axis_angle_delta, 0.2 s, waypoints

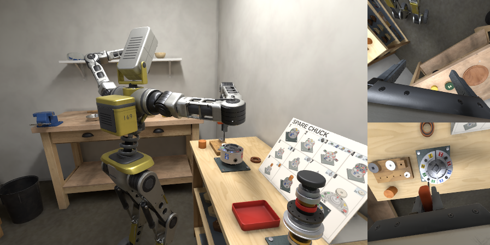R 311 -370 191, -3 1 -100, -63 -78 1, 15. L 331 316 410, 0 0 -100, 0 100 0, 110. Base. Camera -552 -799 509, 74 60 -28, 62 -78 -3

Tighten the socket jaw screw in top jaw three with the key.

right position: 0.0 0.0 -0.7; rotation: -0.02 0.15 -0.99 0.5; gripper: 0.0
left position: 0.0 0.0 0.0
base: 0.0 0.0 0.0
